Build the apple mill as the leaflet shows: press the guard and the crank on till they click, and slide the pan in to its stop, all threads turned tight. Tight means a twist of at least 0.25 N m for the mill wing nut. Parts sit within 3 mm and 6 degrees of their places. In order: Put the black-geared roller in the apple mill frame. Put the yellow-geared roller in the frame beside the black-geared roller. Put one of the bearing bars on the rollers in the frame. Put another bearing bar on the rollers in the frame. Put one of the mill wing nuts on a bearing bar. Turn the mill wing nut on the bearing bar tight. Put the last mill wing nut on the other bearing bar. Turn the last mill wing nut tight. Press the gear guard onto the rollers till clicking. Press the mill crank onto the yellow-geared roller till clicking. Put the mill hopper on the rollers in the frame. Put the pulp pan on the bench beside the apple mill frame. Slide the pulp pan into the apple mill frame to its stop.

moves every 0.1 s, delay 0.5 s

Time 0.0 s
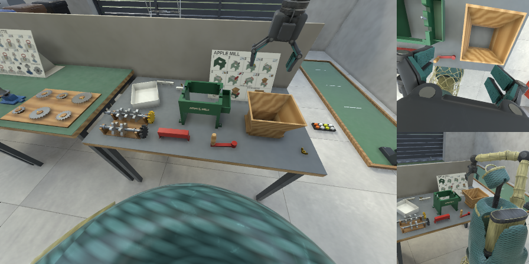C551 R565555377500600501595500470112e615469272 E518551

hold
B501500504
B504500513
B509500526
R498501502 B513500539
B516501551
R498500501 B519501560
B521501567
R499500501 B523502572
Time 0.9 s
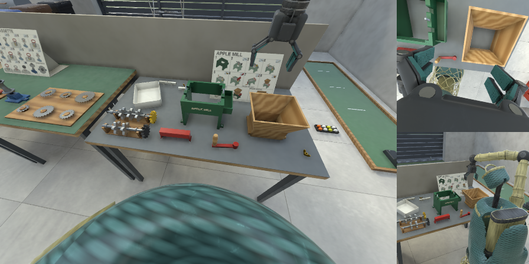C551 R565555377500600501595500470112e615469270 E518551

B525502575
B525502573
R499500500 B523502572
B522502568
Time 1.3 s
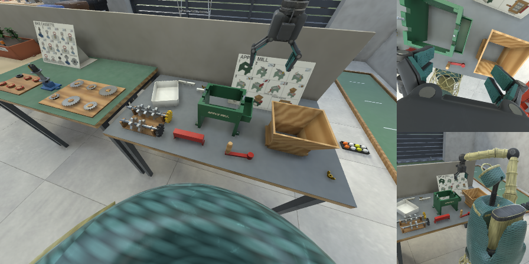C551 R564555377500600501595500470112e616469268 E518551

R499499499 B520501561
B517501551
R501499498 B513501541
B509501529
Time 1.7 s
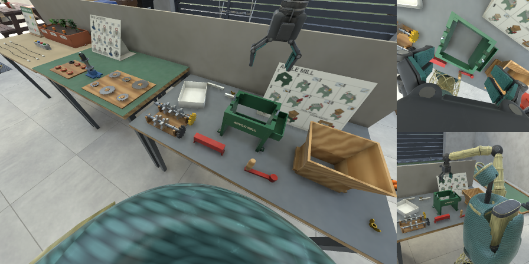C551 R564555377500600500595500470112e615469267 E518551

B505500515
R502500498
R502499498
hold
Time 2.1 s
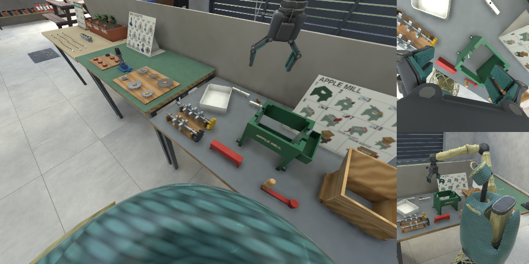C551 R564555377500600500595500470112e615469269 E518551

hold
hold
hold
E498500
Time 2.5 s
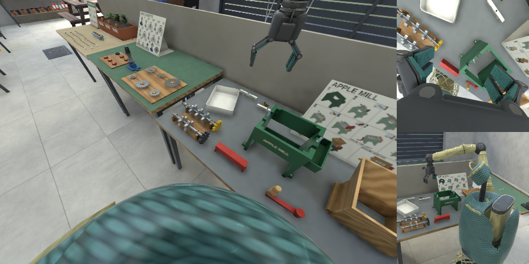C551 R565555377500600500595500470112e615469272 E518551

E481497
E452493
E419488
E395485
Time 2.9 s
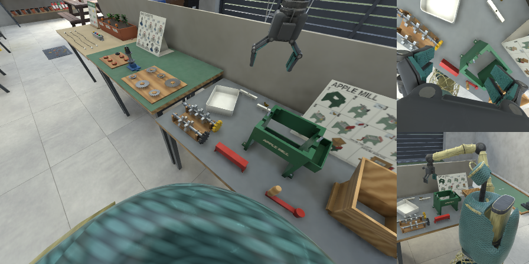C551 R564555377500600501595500470112e615469272 E518551

E388484
E402486
E433490
hold
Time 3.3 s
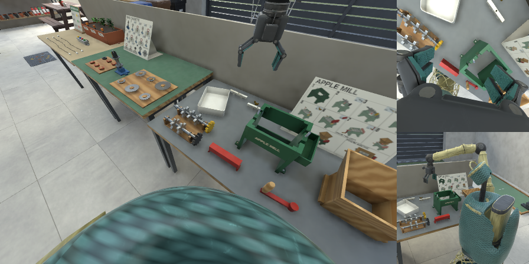C550 R548556383500600501598500481112e610469284 E512550

hold
hold
hold
hold
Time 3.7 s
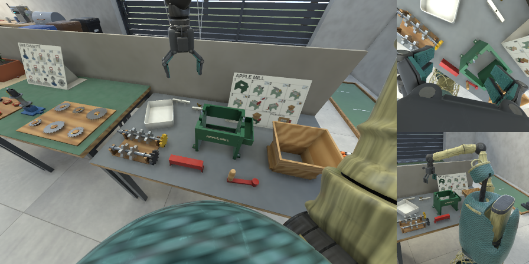C546 R479556388500600500597500526112e578470326 E486547

hold
R493506496500501500472
R486512491499503500500
R478519486498504500500
R473525482498505500500e473500505
R468530479498507499500e467501506
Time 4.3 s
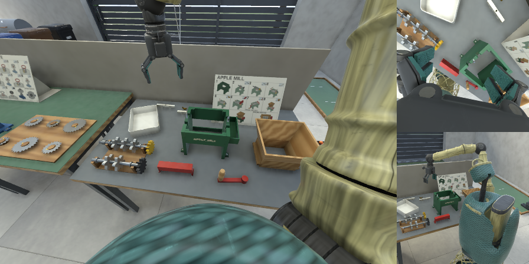C546 R466557385500600500594500533112e570470332 E481546

R464531477498507500500
R463533476498507500500
R464533476497508500500
R464533477497508500500e461507506
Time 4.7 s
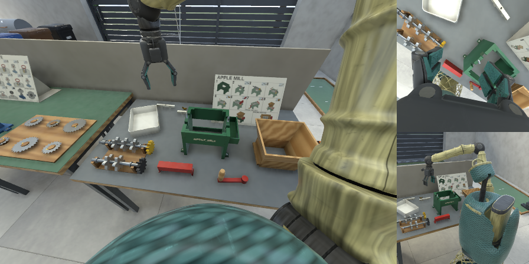C546 R461562382500600499595501530084e565470332 E481546

R464533477498507501500e462510506
R463533477498507501500e460510504
R463532476497507501500e459511503
R463532476497507500500e459512502
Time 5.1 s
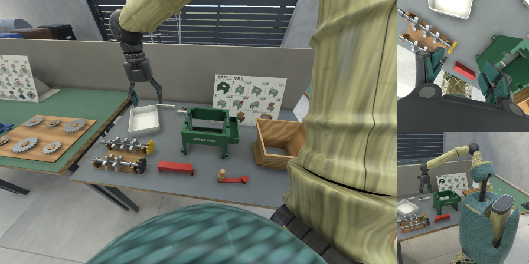C546 R446576372500600496598500520084e548470334 E481546

R464533477498508500500e459514501
R466531478498507501500
R469528480498506501500
R473525483498506501500
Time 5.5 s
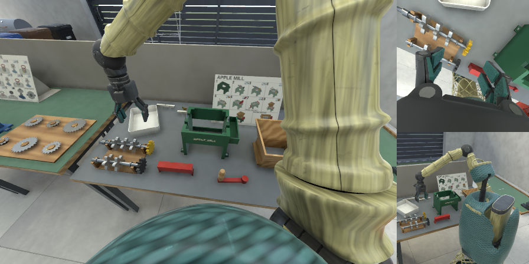C546 R430590362500600492600501508084e530474335 E481546

R476521485498505501500
R480517488499504500500
R484514490499503500500
R489510492499502501500
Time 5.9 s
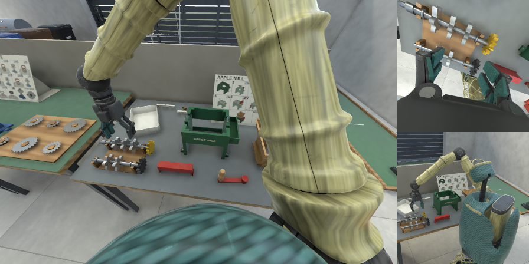C546 R414604351500599488600500497084e512480336 E481546

R493506496500502501500
R497503498
hold
hold
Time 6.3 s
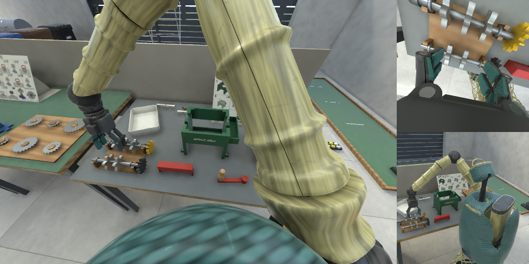C546 R404614345499599485599500490084e499485334 E481546

hold
hold
R499508496499500500500e498506506
R499517493e494510507
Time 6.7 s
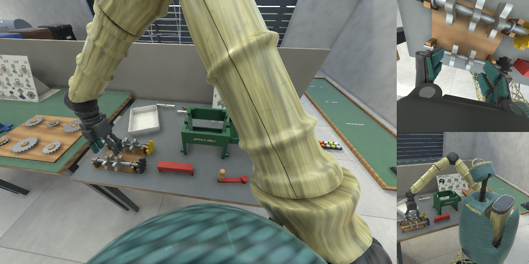C546 R400617342498599485599500487084e495487334 E481546

R499523494499499500500
R500523494
R500521495
R500517497
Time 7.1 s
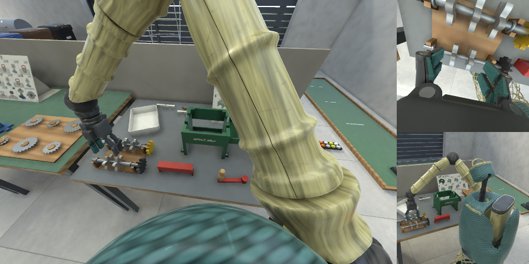C546 R400617342498599485599500487084e495487334 E481546

R500510498
hold
hold
R500499500500500500460
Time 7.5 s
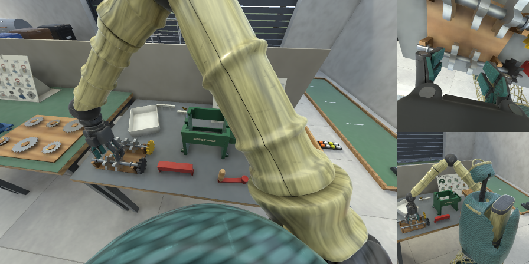C546 R400626340498599483599500488084e492491336 E481546

R500500500500500500460
R500500500500500500460
R500500500500500500460
R500498500500500500490
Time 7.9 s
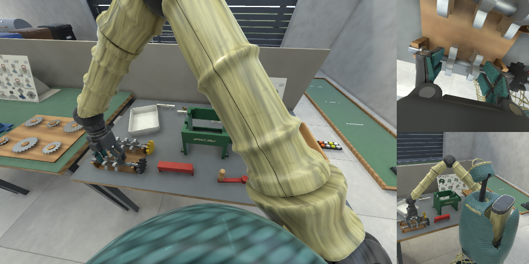C546 R400631339498599484599500488084e489493337 E481546

R500491500500500500490
R500482500500500500490
R500473500
R500467500e512487495
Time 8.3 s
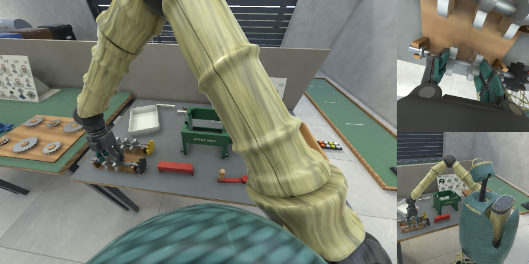C546 R400631339498599484599500488064e489493337 E481546

R500471500e511489496
R500478500e508492497
R500488500
R500495500
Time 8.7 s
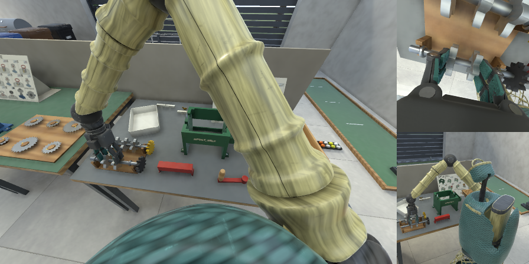C546 R400627339497599484599501488064e491492336 E481546

hold
hold
R501489500500500499500
R502478500
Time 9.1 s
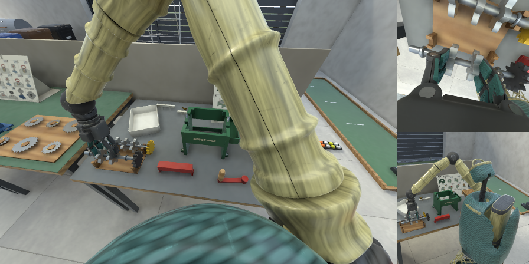C546 R400616339497599484599501488064e495486334 E481546

R505466502
R509459504501500499500e521483492
R518456508
R527457511501500499500
R536463515502500499500
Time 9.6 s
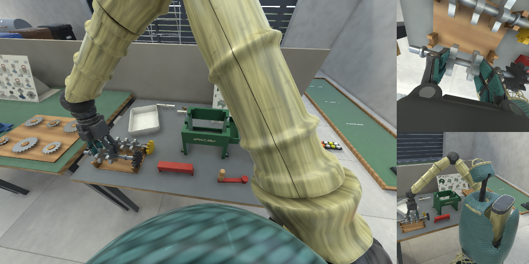C546 R400615339498599484599500488064e496486333 E481546

R542471517e542483497
R545480519501500499500e544487502
R548485521501501499500e543489501
R549487520502500499500e543490499
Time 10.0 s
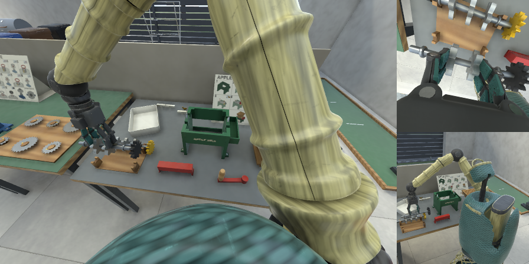C546 R404599341498599485599500488064e505478330 E481546

R549487519502500499500
R550488520
R550489521501500498500e542495496
R549489521502500498500e542497496
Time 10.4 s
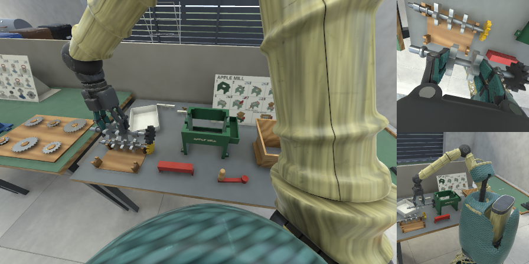C546 R422587348498599488599500488064e524470328 E481546

R549488520502500499500
R549487520502500499500
R549488520e541500493
R549488520502500498500e541502494
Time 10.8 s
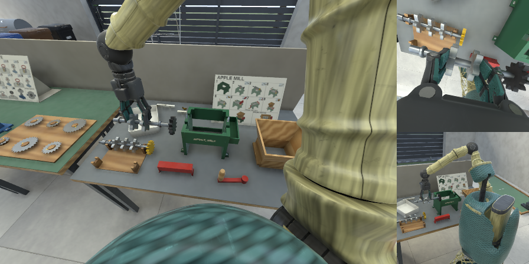C546 R443582357498599490599501487064e543466328 E481546

R550489521
R549488520502500499500
R548488520e539505490
R548488520502501499500e538507491
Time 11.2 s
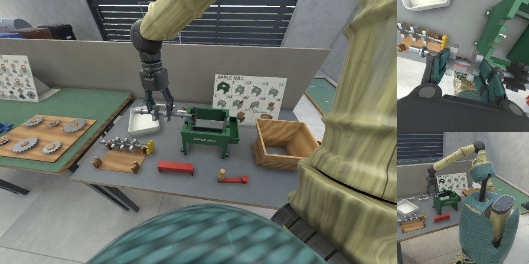C546 R464577366498600493599501488064e562465325 E481546

R548492520e535507491
R543500517502500498500e529508493
R534508514e521508497
R520518509
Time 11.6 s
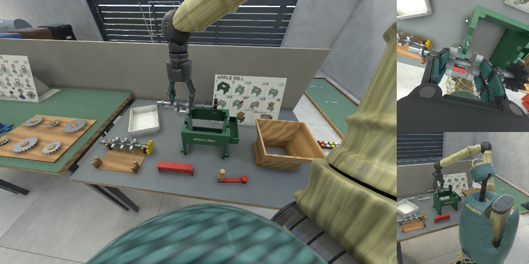C546 R486573375499600496599501488064e581466322 E481546

R508524504501500499500
R501523501
R500518499
R500515499e497503508
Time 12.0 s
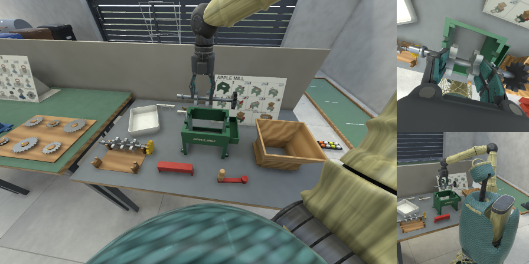C546 R506571384499600498599501488064e597470319 E481546

R500513499
R500510500
R499507499
R499503498
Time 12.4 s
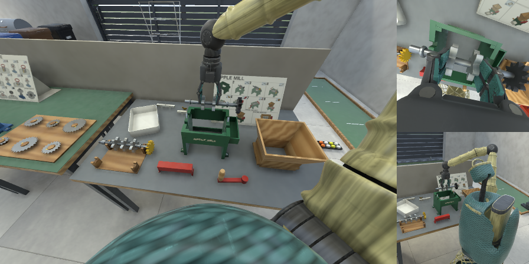C546 R512581387499600499599501488064e599472321 E481546

hold
hold
hold
hold
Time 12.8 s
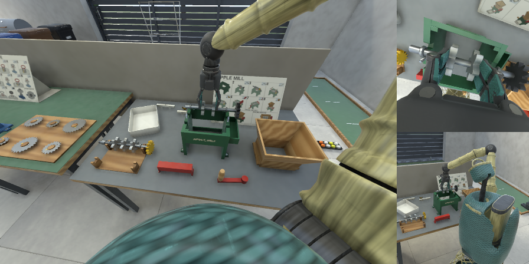C546 R512588387499600499599501488064e598474324 E481546

hold
hold
R499497500
hold
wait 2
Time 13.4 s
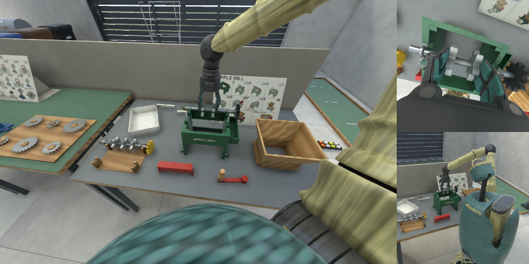C546 R512589387500600499599500488064e597474325 E481546

R499508498
R499518498500500499500
R499516499e494503508
R499508500
R500507499
R500510499
